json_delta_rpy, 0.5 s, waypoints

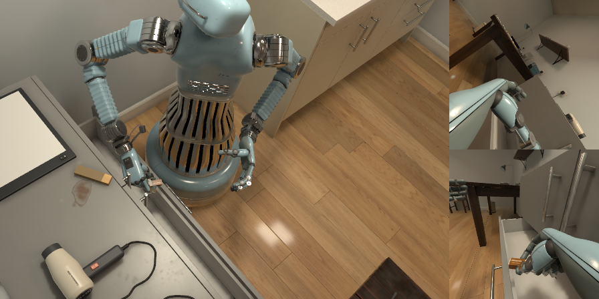R 381 -154 224, -19 55 -81, 96 27 -4, 0, tips 17 72 127, 16 104 127, 7 69 67, -10 65 58, -22 62 51. L 379 106 398, 45 -89 12, -89 -44 9, 108, tips 16 -23 126, 25 -155 127, 7 -155 127, -11 -156 122, -28 -156 103. Camera 1135 -75 1709, -53 10 -84, -5 99 16

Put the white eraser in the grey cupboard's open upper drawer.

{"right": {"position": {"x": 23.6, "y": -25.6, "z": -86.6}, "rotation": {"roll": 0.3, "pitch": 4.2, "yaw": -10.4}, "thumb": {"thumb_x": 0.6, "thumb_y": 7.1, "thumb_z": -2.2}, "index": {"index_x": 1.2, "index_y": -8.5, "index_z": -1.1}, "middle": {"middle_x": 0.1, "middle_y": -0.3, "middle_z": -0.6}, "ring": {"ring_x": -0.2, "ring_y": 0.3, "ring_z": -0.1}, "little": {"little_x": 0.8, "little_y": -0.4, "little_z": 0.2}}, "left": {"position": {"x": 0.1, "y": -0.1, "z": -0.5}}}
